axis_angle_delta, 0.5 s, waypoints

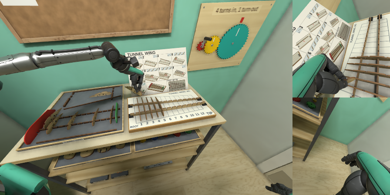R 301 -432 711, 0 0 -100, 100 0 0, 96, tips 15 -12 123, 21 106 124, 4 106 125, -13 107 122, -28 104 102. L 551 188 994, -8 -2 -100, -91 41 6, 0, tips 15 -38 126, 17 -52 126, 6 -45 65, -10 -42 57, -21 -41 52. Base. Head 15 30. Camera 155 24 1280, 74 23 -63, 26 -96 -4

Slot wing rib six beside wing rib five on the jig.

right position: 0.0 0.0 0.0; thumb: 0.0 0.0 0.0; index: 0.0 0.0 0.0; ring: 0.0 0.0 0.0
left position: -1.3 -14.6 -1.0; rotation: -0.09 0.00 -1.00 29.7; thumb: 0.1 -1.3 -0.4; index: 0.1 0.5 -0.2; middle: 0.0 0.1 0.0; ring: 0.0 0.0 0.0; little: 0.1 0.0 0.0
base: 0.0 0.0 0.0
